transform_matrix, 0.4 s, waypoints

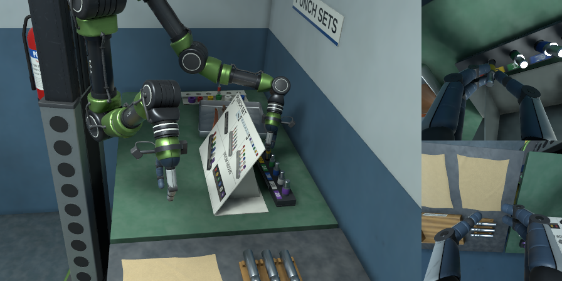R 307 -479 1137, 0 0 -100, -37 93 0, 34, tips 0 -26 146, 12 25 147, -12 25 147. L 605 127 912, -1 3 -100, -20 -98 -3, 7, tips 0 13 145, 12 -11 146, -12 -11 147. Base. Camera 453 -1310 1798, -5 85 -52, 100 8 4
right matrix: -0.928 -0.372 -0.002 0.307 -0.372 0.928 -0.002 -0.479 0.003 -0.001 -1.000 1.137; gripper: 0.034; thumb: 0.000 -0.026 0.146; index: 0.012 0.025 0.147; middle: -0.012 0.025 0.147
left matrix: 0.979 -0.204 -0.010 0.605 -0.203 -0.979 0.028 0.127 -0.016 -0.025 -1.000 0.912; gripper: 0.007; thumb: 0.000 0.013 0.145; index: 0.012 -0.011 0.146; middle: -0.012 -0.011 0.147
base: 0.000 0.000 0.000

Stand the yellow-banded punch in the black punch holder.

right matrix: -0.928 -0.372 -0.003 0.307 -0.372 0.928 -0.003 -0.479 0.004 -0.002 -1.000 1.137; middle: -0.012 0.026 0.147
left matrix: 0.979 -0.204 -0.008 0.604 -0.203 -0.978 0.040 0.127 -0.016 -0.038 -0.999 0.910; gripper: 0.000; thumb: 0.000 -0.001 0.140; index: 0.012 0.000 0.141; middle: -0.012 0.003 0.141
